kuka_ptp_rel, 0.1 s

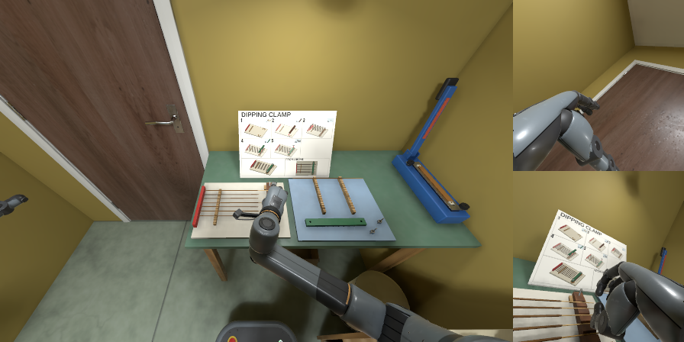R joints 11 20 -56 102 -49 -78 103, 554 -53 86, 56 2 -83, 73 -48 49, 2, tips 17 33 107, 25 59 109, 6 43 74, -13 40 66. L joints -64 18 43 139 -103 -12 -121, 340 483 393, 99 -10 10, -8 -97 -24, 96, tips 17 13 122, 29 -106 123, 6 -107 125, -18 -107 121. Torso joints 711. Base. Head 0 46. Camera 156 0 648, 69 0 -73, 0 -100 0

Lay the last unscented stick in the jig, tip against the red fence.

R: PTP_REL {A1 -0.44, A2 2.17, A3 2.20, A4 0.86, A5 1.75, A6 2.00, A7 -0.70}
R: GRIP(1.9)
L: PTP_REL {A1 -0.09, A2 0.03, A3 0.07, A4 0.00, A5 -0.08, A6 -0.04, A7 0.20}
